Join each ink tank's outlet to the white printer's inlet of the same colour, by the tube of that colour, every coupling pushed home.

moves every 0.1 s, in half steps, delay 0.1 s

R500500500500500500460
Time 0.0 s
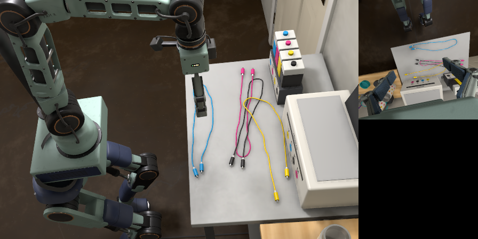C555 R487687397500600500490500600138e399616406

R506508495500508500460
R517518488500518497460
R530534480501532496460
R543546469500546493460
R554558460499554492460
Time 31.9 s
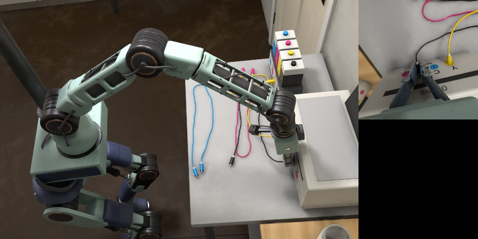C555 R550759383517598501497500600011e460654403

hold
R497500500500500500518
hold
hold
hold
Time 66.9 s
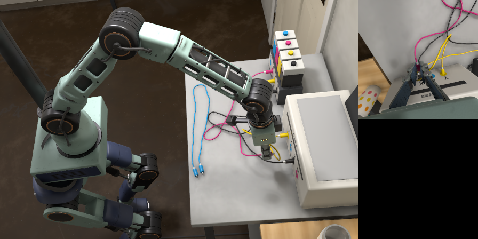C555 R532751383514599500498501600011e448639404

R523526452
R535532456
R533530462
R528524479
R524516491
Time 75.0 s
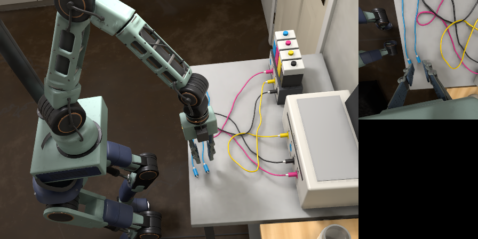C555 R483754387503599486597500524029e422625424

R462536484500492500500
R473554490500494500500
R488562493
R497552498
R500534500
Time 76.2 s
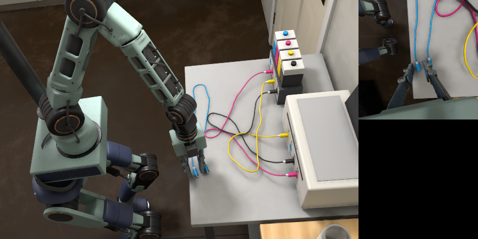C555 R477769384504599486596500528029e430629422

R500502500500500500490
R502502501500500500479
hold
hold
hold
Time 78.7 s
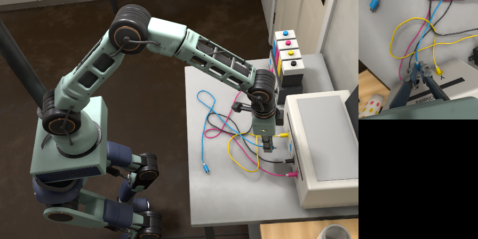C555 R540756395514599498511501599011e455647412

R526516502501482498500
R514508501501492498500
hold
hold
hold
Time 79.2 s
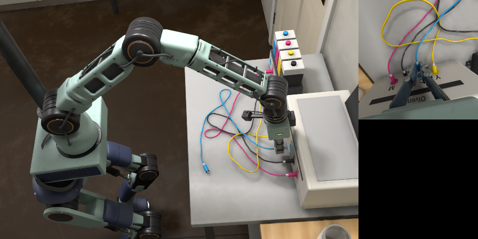C555 R545759395514599500498500600011e458650410

R506496499500500497500
R511494498499500494500
R516496499
R517500500
R519502501500500497500
R522500501
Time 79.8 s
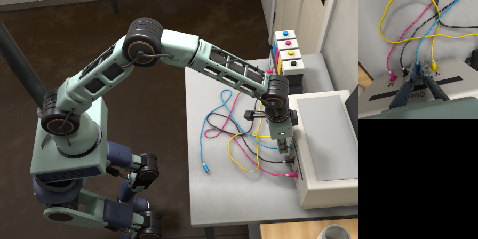C555 R548759395516599500498500600011e459652409

R526496502500500493500
R527492500500500490500
R524492501
R527492500500500490500
hold
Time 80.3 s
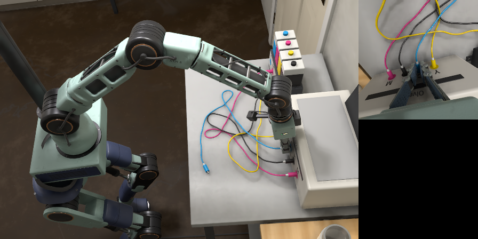C555 R550759395517599500497500600011e460653409

hold
R512496501499500494500
R497498500500500500500
R496498499
hold
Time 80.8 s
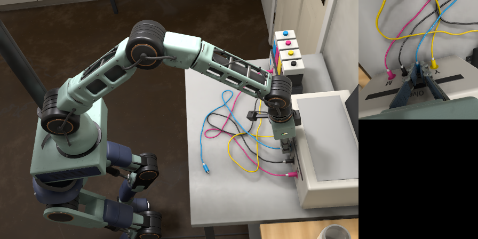C555 R550759395517599500497500600011e459652409

R496498499
hold
R500500500
hold
hold
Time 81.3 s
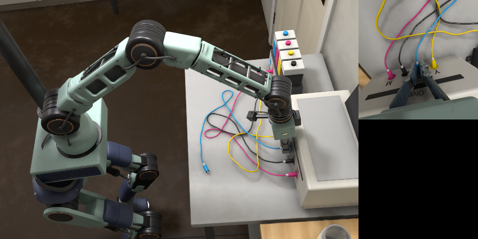C555 R550759395517598500497500600011e459653409

hold
R498500499500500500518
hold
hold
hold
R500498500
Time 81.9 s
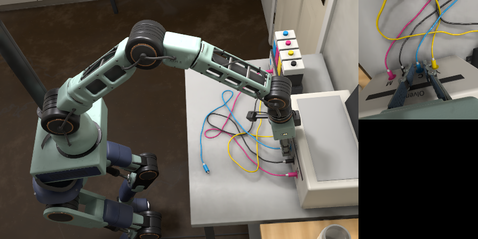C555 R549759395518598500497500600029e459652409

R497484500500502500500
R492468501499506502500
R476464499500516500500
R460470497500530500500
R436480492500542500500
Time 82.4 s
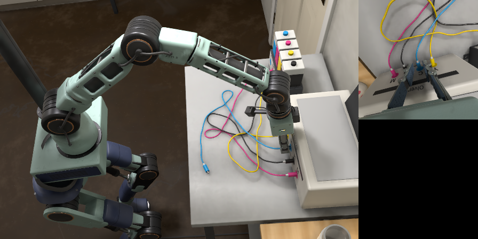C555 R546753395518598499506500600029e454646411

R414492491500550500500
R397496488498554499500
R388498487498554499500
R388500487499552502500
R385502484499554502500
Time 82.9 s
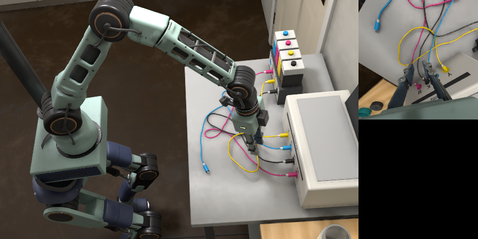C555 R520751392517598490551500586029e436632419

R388504484497554500500
R388506484497554500500
R401508486499552502500
R418512489498550503500
R443512493498538503500e484500525
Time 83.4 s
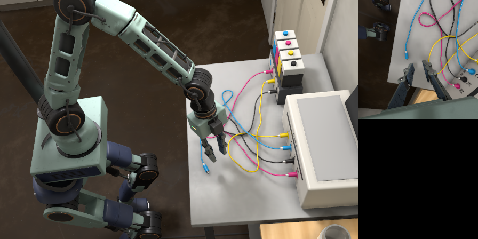C555 R491753389511598483586499551029e422625423

R466508495499524502500
R485504496499512502500
R496502499
hold
hold
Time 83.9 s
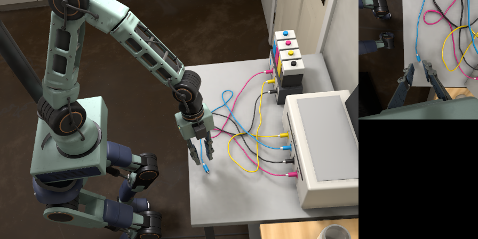C555 R485754388507598480593500537029e421625426

R503526500
R504552498
R504560498
R502552501
R502540501501500498500
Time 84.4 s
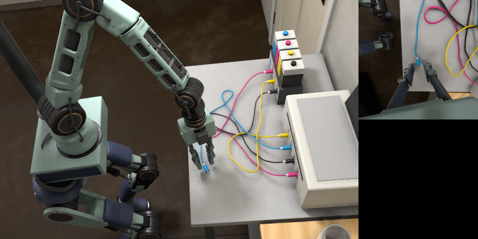C555 R485764388507598480593501537029e430630428

R502524501
R500510500
hold
hold
R500504500500500500490
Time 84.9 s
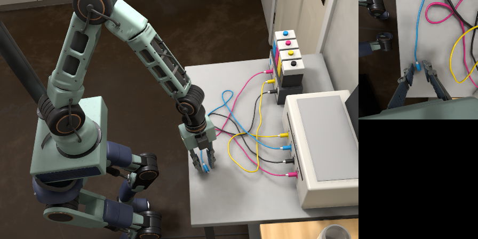C555 R486769388508598480593500536029e432632427

R500504500500500500490
R500504500500500500490
R500502500500500500480
hold
hold
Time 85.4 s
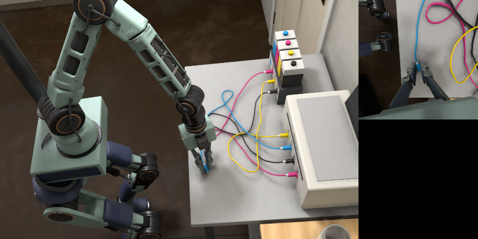C555 R485769388507598480593500536012e432632427

hold
hold
hold
hold
R502492501500498500500
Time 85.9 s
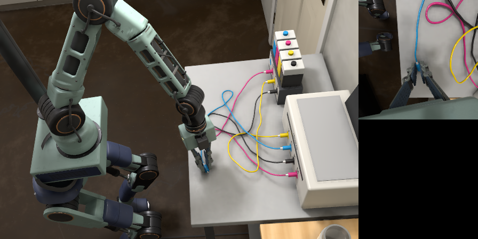C555 R485769388508598480593500537011e432632427

R500478503500494500500
R504458511498488499500
R511444523498480499500
R522444544499472502500
R536452566499470502500
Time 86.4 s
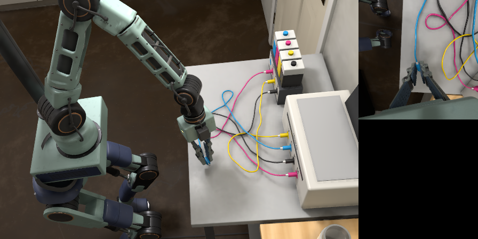C555 R488758393511598481587500550011e423626427

R546466589500468500500
R554480605500468500500
R558492613500468500500
R559500616503468500500
R559502616503468500500
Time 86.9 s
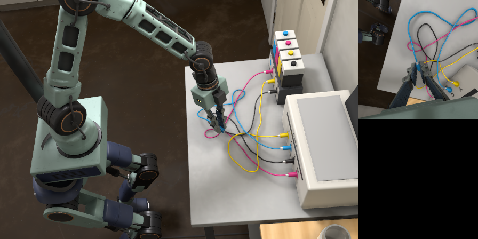C555 R503753420515598484568501573011e424629434

R560500614503468500500
R560500614501468498500
R558500613501470498500
R557500614501470498500
R559500616503468500500
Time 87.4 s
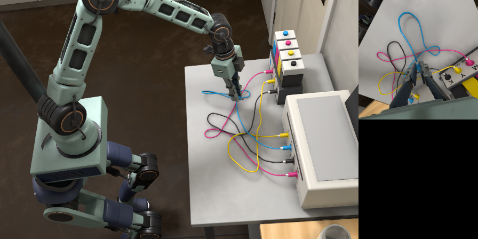C555 R519753452519598489544501590011e432639444

R559500611503468500500
R561500612501468498500
R557506607501468498500
R553516597502468497500
R548524576504470498500
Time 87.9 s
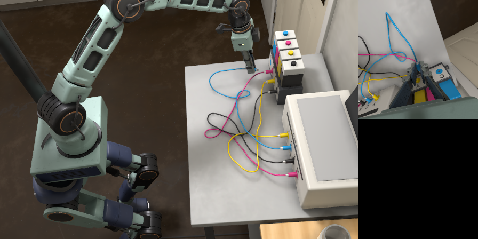C555 R535754481520598495516501599011e444656452

R539528551503472500500
R531524528501476498500
R523514509501486498500
R513504502501494498500
hold
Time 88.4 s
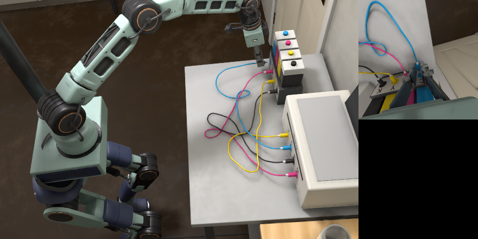C555 R542759488521598500498500600011e451666453

hold
hold
R506498499500500497500
R510498500501498496500
R516498499501498496500
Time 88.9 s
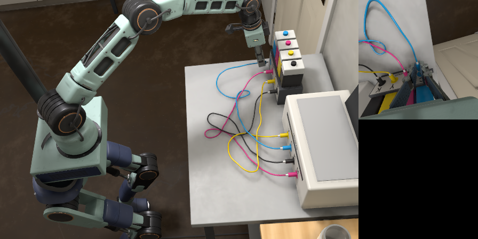C555 R543759488523597500498500600011e451665453

R518498499
R520500500
R523498499501500496500
R527496497502500491500
R528494496502500491500
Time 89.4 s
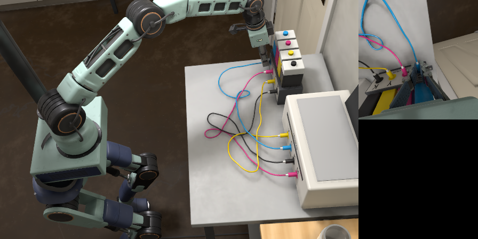C555 R547759488524597501497500600011e453668452

R528494496500502490500
R531494495
hold
hold
R514498498501500496500
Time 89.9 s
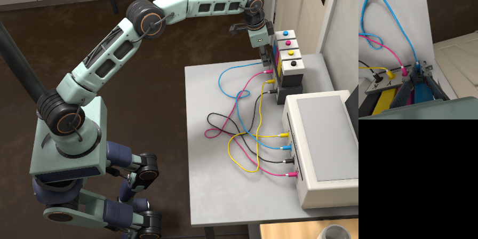C555 R547759488524597500497500600011e453669452

R498500499501500498500
R496500499
hold
R498500499499502502500
hold
